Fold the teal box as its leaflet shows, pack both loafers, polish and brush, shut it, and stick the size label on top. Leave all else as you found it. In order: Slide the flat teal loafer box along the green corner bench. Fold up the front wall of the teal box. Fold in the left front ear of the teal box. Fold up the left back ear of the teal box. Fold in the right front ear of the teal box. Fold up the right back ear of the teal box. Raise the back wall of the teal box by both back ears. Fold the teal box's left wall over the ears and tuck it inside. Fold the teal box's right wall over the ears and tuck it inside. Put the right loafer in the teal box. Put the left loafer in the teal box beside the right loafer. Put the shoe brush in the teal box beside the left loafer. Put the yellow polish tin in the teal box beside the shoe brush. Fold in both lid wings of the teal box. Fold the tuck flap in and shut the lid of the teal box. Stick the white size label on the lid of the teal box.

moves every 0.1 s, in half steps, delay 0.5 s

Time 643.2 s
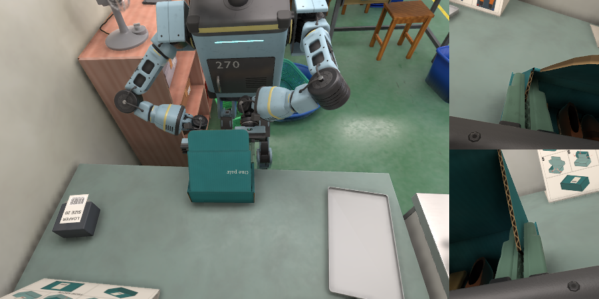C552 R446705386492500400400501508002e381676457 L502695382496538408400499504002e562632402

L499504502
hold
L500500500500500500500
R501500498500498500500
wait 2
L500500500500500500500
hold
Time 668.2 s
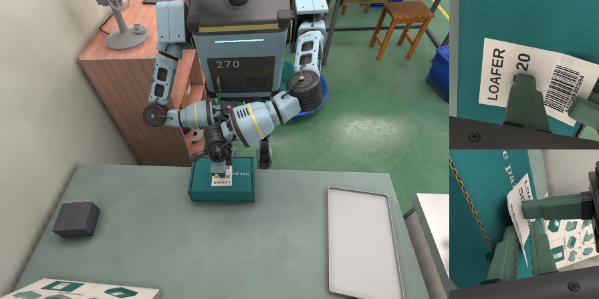C552 R475710394482530406499405470014e408690447 L475714382500600500507500600000e545635404

R441488528e448516573
R410494504500500500503e416486563 L501514502
R395496481e401456538 L501498513
R397498465500500500512e403440523 L502480525
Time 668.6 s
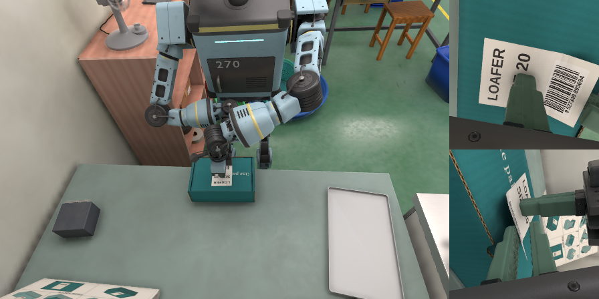C552 R476708396482529406498404470014e409693450 L475714382500600500507500600000e545635404

R401498458e413434519 L503478544
R404498455500500500525e423432519 L503496561
R406502455e433434520 L502522548
R411500454500500500528e443436520 L501532519
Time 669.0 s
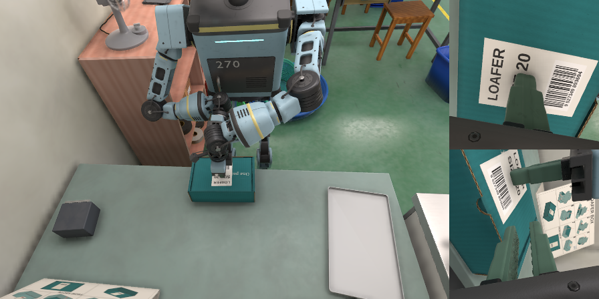C552 R467705405482529406498404471014e398696465 L475714382500600500507500600000e545635404

R425502462e458448518 L501524504
R442502470e472460513
R465504483
R486500492
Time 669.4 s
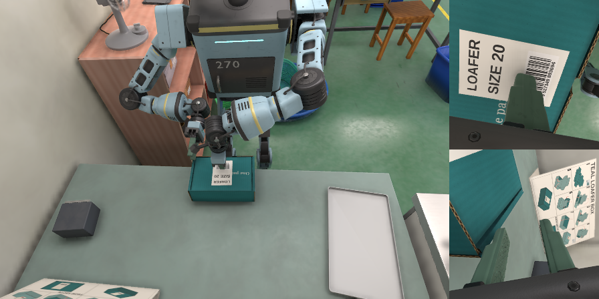C552 R442704396482529406498404471042e378682470 L476712392500600500507500600000e548632403

hold
hold
hold
hold
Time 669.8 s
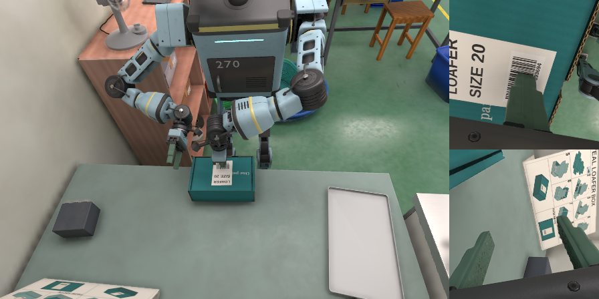C552 R427704389482529406498404471070e368670474 L476714394500600500507500600000e548633403

hold
R501502498
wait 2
L499490502
L504464499502500501517
L520440487499500502500
L540436479501500504534
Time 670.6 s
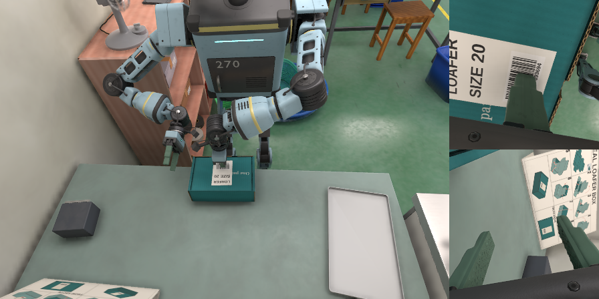C552 R424704387482529406498404471070e368669474 L476714394500600500507500600000e548633403

L555446473502500509500
L562458467500500508532e577472497
L564462467500500508500e574474503
L564462467502500509533e575482507
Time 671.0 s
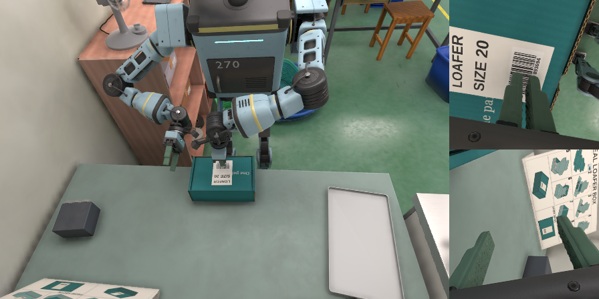C552 R423704387482529406498404471070e368669474 L476711394500600501507499600006e549632403

L565462465502500509500e572486510
L562468468500500506523e565490511
L553470472500500506500e555490512
L540478479501500504500
